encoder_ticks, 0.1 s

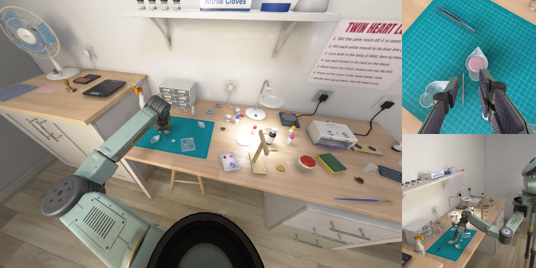R joints -76 81 80 106 118 86 -52, 769 251 59, 40 20 -89, 43 -90 -1, 31. Torso joints 593. Base. Head 4 45. Camera 237 6 575, 70 5 -71, 7 -100 0
1179,2966,2961,3255,3390,3030,1453,31,593,0,0,2048,2095,2561

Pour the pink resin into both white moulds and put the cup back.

1289,3000,2942,3040,3260,3076,1589,54,593,0,0,2048,2094,2561
